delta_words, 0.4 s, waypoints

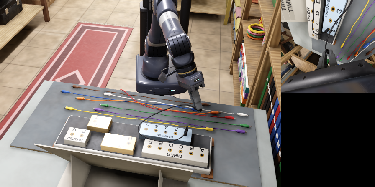R 202 724 806, 34 88 -34, -30 44 85, 10. Base. Camera 1022, 0 64 77, 100 -1 0

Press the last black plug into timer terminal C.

R left 22 up 12 near 36 tipnear 9 ccw 14 tipleft 20 close 10
